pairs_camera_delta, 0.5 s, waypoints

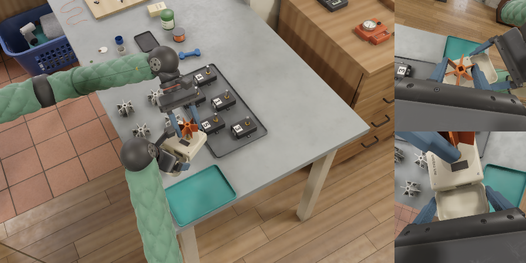R -80 78 1227, 34 10 94, 84 43 -34, 104. L -25 -6 1202, 34 92 17, -89 38 -25, 52. Camera 1149, -6 -57 -82

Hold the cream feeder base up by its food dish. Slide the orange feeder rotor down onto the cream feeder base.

R: position x=-1 y=-1 z=-1 rotation rx=+0.3 ry=+0.1 rz=-0.4 grip=-10 | L: position x=+0 y=+7 z=+10 rotation rx=+0.0 ry=+0.1 rz=-0.1 grip=-10
